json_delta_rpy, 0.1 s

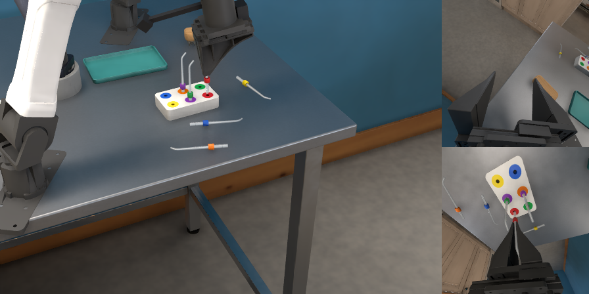R 308 -21 79, 15 7 -99, -39 92 1, 4. L 302 359 122, 68 -42 -60, -49 -87 5, 75. Camera 480 -1009 644, -12 80 -60, 99 14 0

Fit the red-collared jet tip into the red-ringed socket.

{"right": {"position": {"x": -0.3, "y": -0.4, "z": -1.1}, "grip": 0.00}}
